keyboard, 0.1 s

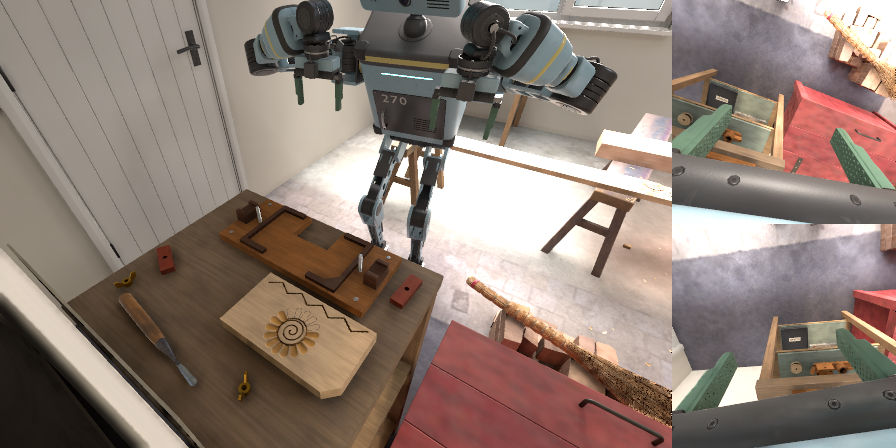R -53 330 929, 0 100 0, 90 0 -44, 110. L 279 320 719, 0 100 0, 90 0 -45, 110. Base. Camera 532, -1 64 77, 100 2 0

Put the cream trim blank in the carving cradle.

B 9 2 -0.1
